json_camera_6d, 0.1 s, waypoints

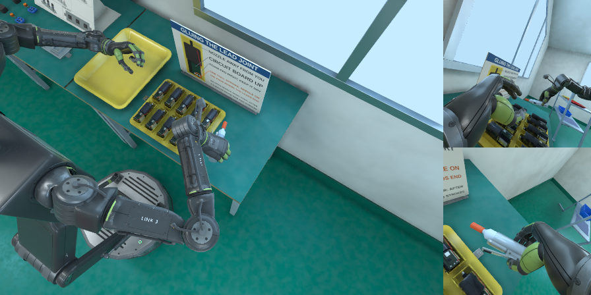R -24 2 956, -12 22 97, 96 29 5, 40, tips 16 19 124, 21 74 125, 4 74 125, -12 73 122, -27 71 109. L -329 -306 985, 50 86 -6, -81 49 32, 30, tips 15 -24 124, 24 -69 125, 6 -70 126, -10 -40 66, -21 -39 60. Base. Camera 1797, 0 -36 -93
{"right": {"position": [-0.024, 0.002, 0.956], "rotation": [0.267, -0.933, 0.241, 0.956, 0.287, 0.053], "gripper": 0.040, "thumb": [0.016, 0.019, 0.124], "index": [0.021, 0.074, 0.125], "middle": [0.004, 0.074, 0.125], "ring": [-0.012, 0.073, 0.122], "little": [-0.027, 0.071, 0.109]}, "left": {"position": [-0.329, -0.306, 0.985], "rotation": [-0.305, 0.113, -0.946, -0.810, 0.492, 0.320], "gripper": 0.030, "thumb": [0.015, -0.024, 0.124], "index": [0.024, -0.069, 0.125], "middle": [0.006, -0.070, 0.126], "ring": [-0.010, -0.040, 0.066], "little": [-0.021, -0.039, 0.060]}, "base": [0.000, 0.000, 0.000]}

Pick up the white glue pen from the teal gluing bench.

{"right": {"position": [-0.074, -0.039, 0.961], "rotation": [0.058, -0.966, 0.250, 0.880, 0.168, 0.444], "gripper": 0.025, "thumb": [0.015, 0.045, 0.117], "index": [0.021, 0.059, 0.122], "middle": [0.004, 0.067, 0.123], "ring": [-0.013, 0.070, 0.121], "little": [-0.027, 0.070, 0.109]}, "left": {"position": [-0.304, -0.286, 0.983], "rotation": [-0.303, 0.116, -0.946, -0.807, 0.497, 0.319], "gripper": 0.030, "thumb": [0.015, -0.024, 0.124], "index": [0.024, -0.069, 0.125], "middle": [0.006, -0.070, 0.125], "ring": [-0.010, -0.040, 0.067], "little": [-0.022, -0.039, 0.060]}, "base": [0.000, 0.000, 0.000]}
